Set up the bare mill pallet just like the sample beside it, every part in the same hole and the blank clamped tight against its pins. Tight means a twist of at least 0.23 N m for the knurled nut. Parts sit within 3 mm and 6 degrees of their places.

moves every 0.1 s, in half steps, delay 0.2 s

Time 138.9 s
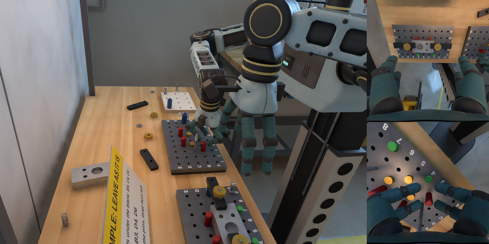C530 R532616427508599511582500442021t519482609i519518609m481519609r481481609e526557498 L536569350500600500481500598112t519566631i519434631m481434631r481566631e604521315

R456426636
R448450655
R446474665
R445486669
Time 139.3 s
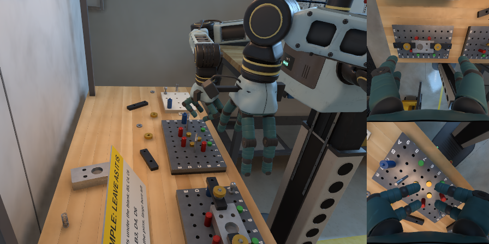C530 R526604442508599510582500442022t519481609i519519609m481520609r481480609e526551510 L536569350500600500481500598112t519566631i519434631m481434631r481566631e604521315

R444494672
R444498672
R444500672
R444500672
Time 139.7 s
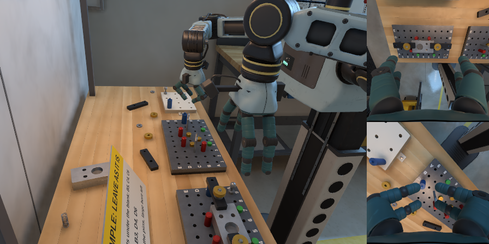C530 R516602471508599510582499442022t519481609i519519610m481520609r481480609e537547538 L536569350500600500481500598112t519566631i519434631m481434631r481566631e604521315

R444500672
R444500672
R444502672
R446506673
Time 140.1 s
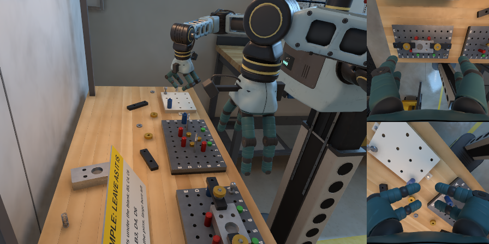C530 R507602497508599510582499442022t519481609i519519610m481520609r481480609e550544551 L536569350500600500481500598112t519566631i519434631m481434631r481566631e604521315

R446522670
R448540661
R457562637
R468574607
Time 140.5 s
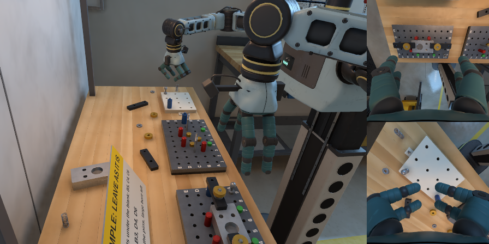C530 R499605522509599510582499442022t519481609i519519610m481520609r481480609e559542557 L536568350500600500481500598112t519566631i519434631m481434631r481566631e604521315

R481568569
R490554538
hold
R500516506
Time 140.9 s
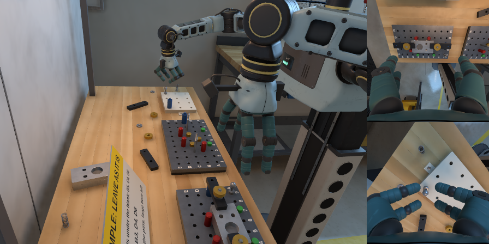C530 R494615536509599510581499442022t519481609i519519610m481520609r481480609e559544557 L536568350500600500481500598112t519566631i519434631m481434631r481566631e604521315

hold
R503502500
hold
hold
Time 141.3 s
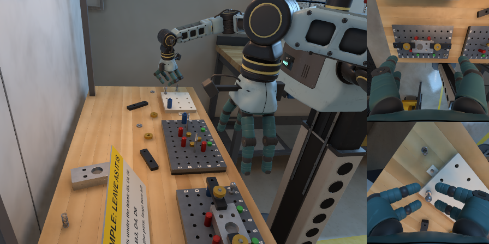C530 R494617537508599511582500442022t519481609i519519610m481520609r481480609e559544557 L536568350500600500481500598112t519566631i519434631m481434631r481566631e604521315

hold
hold
R502498499
hold
hold
R502498499
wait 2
R502504496
R502510496
R500522494
R500532497
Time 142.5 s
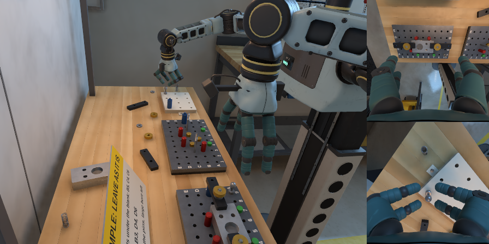C530 R494618536508599511582500442022t519481609i519519610m481520609r481480609e559544557 L536568350500600500481500598112t519566631i519434631m481434631r481566631e604521315

R500540497e488508492
R502542499e488506492
R502536499
R503526500
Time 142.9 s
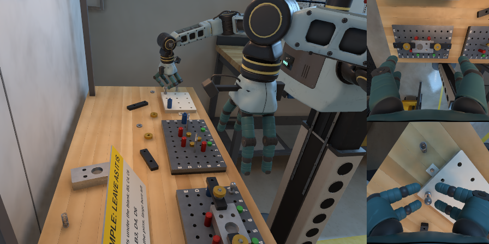C530 R494622536508599511582500442022t519481609i519519610m481520609r481480609e558545556 L536569350500600500481500598112t519566631i519434631m481434631r481566631e604521315

hold
R503506500
hold
Rt500505500i500495500m500495500r500505500
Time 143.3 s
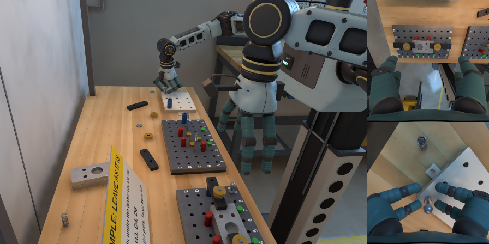C530 R494627536508599511582500442022t519481609i519519610m481520609r481480609e557546556 L536568350500600500481500598112t519566631i519434631m481434631r481566631e604521315

hold
Rt500505500i500495500m500495500r500505500
Rt500505500i500495500m500495500r500505500
Rt500505500i500495500m500495500r500505500
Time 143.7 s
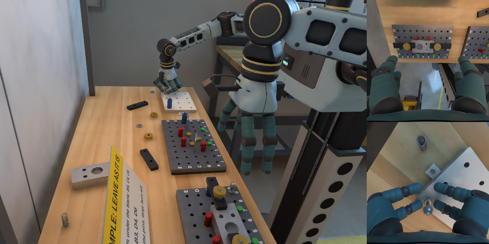C530 R494627536508599511582500442016t519484609i519516610m481517609r481483609e557546556 L536568350500600500481500598112t519566631i519434631m481434631r481566631e604521315

Rt500505500i500495500m500495500r500505500
Rt500505500i500495500m500499500r500501500
R503500500t500505500i500495500m500501500
Rt500504500i500495500r500499499
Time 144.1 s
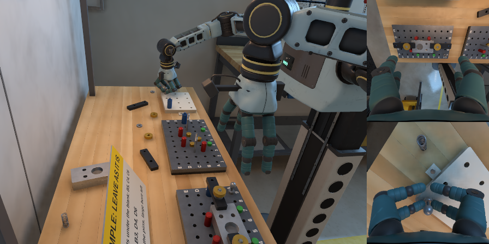C530 R494627536508599511582500442005t519490609i519511609m481512609r481488610e557546556 L536568350500600500481500598112t519566631i519434631m481434631r481566631e604521315

R503500500t500500499i500498498m500497498r500504498
Rm500496498r500504498
R503498500
R503496500
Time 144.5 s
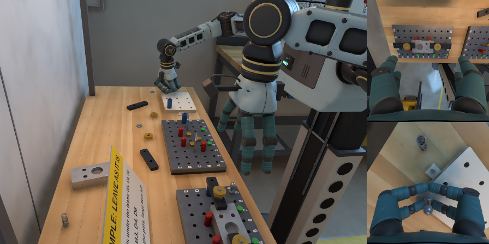C530 R494627536508599511582500442000t519493609i519507609m481511608r481489609e557546556 L536569350500600500481500598112t519566631i519434631m481434631r481566631e604521315

Rt500502499i500498498m500496498r500504498
R502496499
R502496499t500502499m500495498r500505497
R502494499t500500499i500500499m500498499r500503499
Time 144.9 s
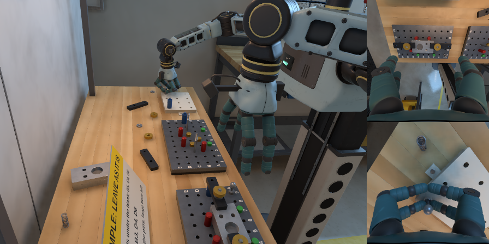C530 R494627536508599511582500442000t519493608i519507608m481511609r481489609e557546556 L536569350500600500481500598112t519566631i519434631m481434631r481566631e604521315

R502492499
R503486500r500503498
R503478500i500499500
R503470500t500501500i500497499m500495497r500505497
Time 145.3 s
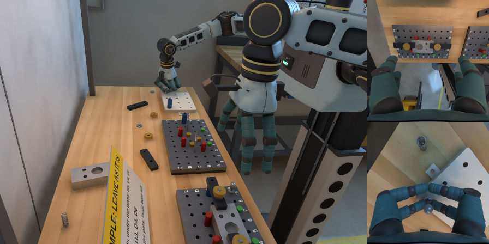C530 R494626536508599511582500442000t519493608i519507608m481511609r481489609e557546556 L536568350500600500481500598112t519566631i519434631m481434631r481566631e604521315

R503464500t500503498i500495497m500493495r500507495
R502464499t500502499i500497498m500495497r500505497
R502472499t500500501i500501500m500497498r500502498
Ri500501500
